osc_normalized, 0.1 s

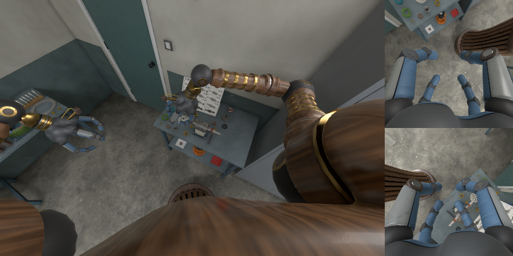R 507 -21 539, 2 44 -90, 75 -60 -28, 54, tips 0 -37 179, 37 0 178, 0 37 178, -37 0 178. L 493 399 526, 0 -42 -91, -47 -80 37, 79, tips 0 49 179, 49 0 179, 0 -49 179, -49 0 179. Base. Head -14 60. Camera 101 -14 1119, 49 -12 -87, -23 -97 0

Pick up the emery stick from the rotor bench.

[-0.018, -0.022, -0.016, -0.007, 0.022, -0.020, 0.44, 0.000, 0.000, 0.000, 0.000, 0.000, 0.000, 0.000, 0.000, 0.000, 0.000, 0.000, 0.000, 0.000, 0.000, 0.000, 0.000, 0.000, 0.000, 0.19, 0.000, 0.000, 0.000, 0.000, 0.000, 0.000, 0.000, 0.000, 0.000, 0.000, 0.000, 0.000, 0.000, 0.000, 0.000, 0.000, 0.000]
